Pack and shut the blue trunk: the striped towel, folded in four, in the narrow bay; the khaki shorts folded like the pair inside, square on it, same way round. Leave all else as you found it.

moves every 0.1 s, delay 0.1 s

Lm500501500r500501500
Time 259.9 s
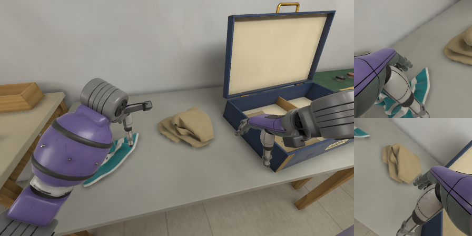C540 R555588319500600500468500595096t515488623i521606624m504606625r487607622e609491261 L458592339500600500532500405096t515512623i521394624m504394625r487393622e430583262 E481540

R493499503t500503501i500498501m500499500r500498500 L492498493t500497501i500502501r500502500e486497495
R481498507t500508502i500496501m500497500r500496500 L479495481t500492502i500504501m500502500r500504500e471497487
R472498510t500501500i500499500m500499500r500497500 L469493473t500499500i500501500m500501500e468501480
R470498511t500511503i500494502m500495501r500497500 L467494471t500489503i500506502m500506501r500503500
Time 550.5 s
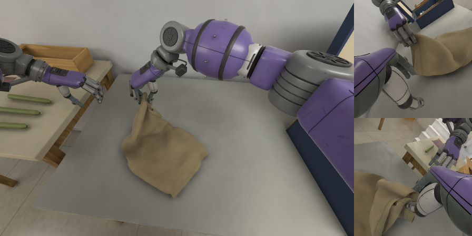C550 R474590341497600505401498485003t516542623i521559625m504560624r487555622e556541301 L423591343520598504404520483054t515487624i521419625m504419625r487418622e388540269 E500550

R514514500499499502500 L511505496
R513513500499499502500 L510505497
R513513500499499502500 L510505496500500501500e498497498
R514514501499500503500 L510505496
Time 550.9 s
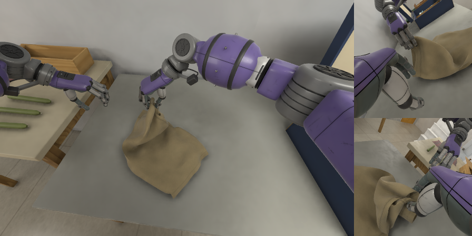C550 R481597341493600503401494484003t516542623i521559625m504560624r487555622e562547298 L429594341519598504403519483054t515487624i521419625m504419625r487418622e387540267 E500550

R514514501500500503500 L510504496
R514515500499499502500 L510505496
R514514500499499502500 L510505496
R514514500499499502500 L510505496
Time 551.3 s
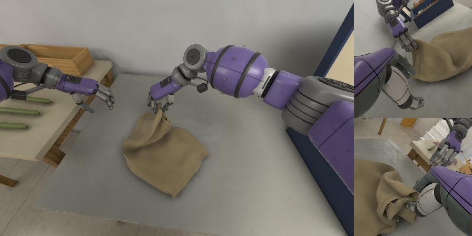C550 R486602342490599502402490483003t516542623i522559625m504560624r487555622e566551297 L433596340519598504403519483054t515487624i521419625m504419625r487418622e387540267 E500550

R513513500500499502500 L510505497500500501500
R513514500500500503500e509506495 L510505497
R514515500499500503500 L511505496
R514514500499499502500 L510505496
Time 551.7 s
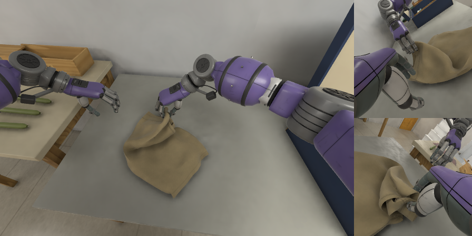C550 R492608342486599502402486483003t516542623i522559625m504560624r487555622e570555294 L437598338518598504403518483054t515487624i521419625m504419625r487418622e386541267 E500550

R514514500499499502500 L510506496
R514513500499499502500 L510505496499500501500
R511511500 L512506498
R508508500 L514507500500500501500
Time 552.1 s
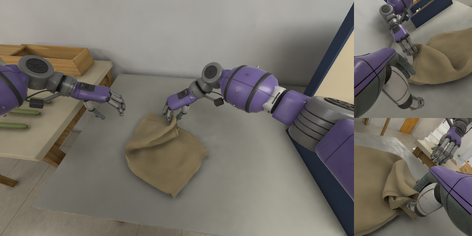C550 R498614342483598500403483482003t516542623i522560625m504560624r487555622e572559292 L441601337517599503403517482054t515487624i521419625m504419625r487418622e387542267 E500550

R507507500 L515509500
R507507500 L514508500500500501500
R507507500 L514508500500500501500
R507507500 L515509500500500501500
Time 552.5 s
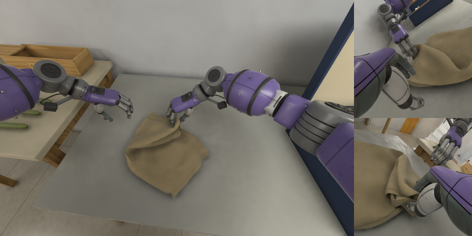C550 R501617342483598500403483482003t516542623i522560625m504560624r487555622e573560291 L448604337515599503403516483054t515487624i521419625m504419625r487418622e388543269 E500550

R507507500 L514509500500500501500e505500507
R507507500 L513508500
R505505500 L508504500500500501500
hold
